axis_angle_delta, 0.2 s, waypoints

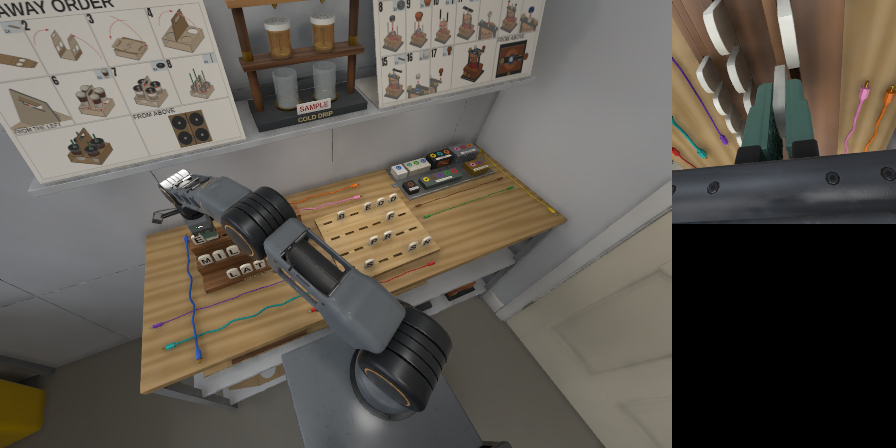R 602 309 155, 4 0 -100, 100 1 4, 7. Base. Camera 9 138 804, 57 -24 -78, -38 -92 0

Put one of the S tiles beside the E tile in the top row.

position: 1.0 -0.2 -1.3; gripper: 0.0
base: 0.0 0.0 0.0
